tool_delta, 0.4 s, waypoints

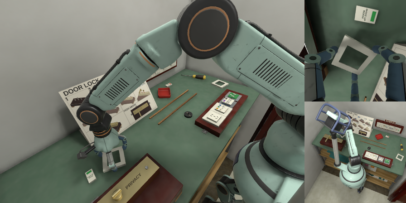R -192 501 314, 0 100 0, -32 0 95, 94, tips 0 -55 147, 49 26 147, -48 26 147. Base. Camera 547, -4 60 80, 100 6 0

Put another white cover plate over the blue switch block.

R425527471500500470485t500506500i487494500m514495500 B500500500
